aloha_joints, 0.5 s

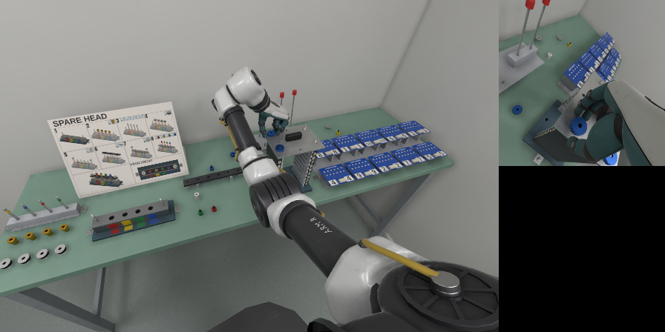R joints 53 7 59 -34 -105 74, 582 -399 245, 0 1 -100, 0 -100 -1, 32, tips 15 22 125, 24 68 126, 6 68 125, -10 42 56, -22 41 52. Torso joints 413. Base. Head -28 45. Camera 69 -42 713, 62 -33 -71, -47 -88 0
[0.921, 0.125, 1.029, -0.585, -1.830, 1.290, 0.33, 0.015, 0.022, 0.125, 0.024, 0.068, 0.126, 0.006, 0.068, 0.125, -0.010, 0.042, 0.056, -0.022, 0.041, 0.052, 0.413, 0.000, 0.000, 0.000, -0.487, 0.786]

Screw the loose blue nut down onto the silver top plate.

[0.677, 0.323, 1.522, 0.030, -1.607, 0.387, 0.35, 0.015, 0.022, 0.124, 0.024, 0.071, 0.126, 0.006, 0.071, 0.126, -0.010, 0.040, 0.065, -0.021, 0.038, 0.058, 0.413, 0.000, 0.000, 0.000, -0.487, 0.787]
